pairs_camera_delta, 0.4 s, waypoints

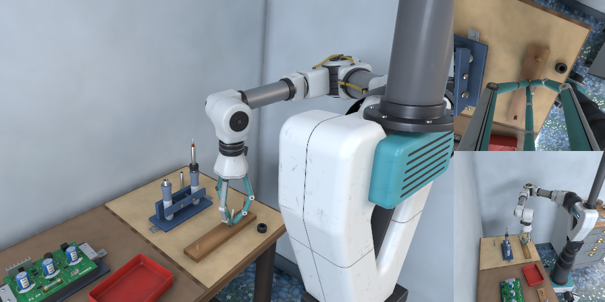R 10 183 829, 0 90 44, 59 36 -73, 2, tips 0 -7 200, 8 5 200, -5 2 199. Base. Camera 564, 1 -90 -44

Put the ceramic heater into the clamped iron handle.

position x=-11 y=-30 z=-13 grip=-2 thumb thumb_x=+0 thumb_y=+6 thumb_z=-2 index index_x=-7 index_y=-5 index_z=-3 middle middle_x=+5 middle_y=-3 middle_z=-2 | base forward=+0 left=+0 turn_left=+0.0
